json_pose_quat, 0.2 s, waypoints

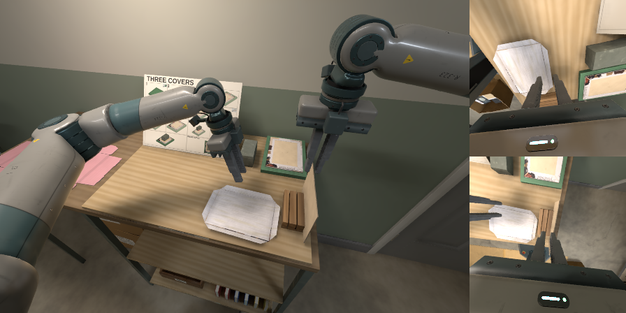R 482 -164 216, 0 -1 -100, -18 -98 1, 13. L 552 15 104, -7 -30 -95, 97 -24 0, 30. Base. Camera 141 5 535, 75 5 -66, 6 -100 0
{"right": {"position": [0.482, -0.164, 0.216], "rotation": [0.003, 0.996, -0.089, 0.002], "gripper": 0.013}, "left": {"position": [0.552, 0.015, 0.104], "rotation": [0.096, 0.779, 0.607, -0.123], "gripper": 0.030}, "base": [0.000, 0.000, 0.000]}

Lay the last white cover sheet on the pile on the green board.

{"right": {"position": [0.482, -0.164, 0.217], "rotation": [0.003, 0.996, -0.088, 0.002]}}
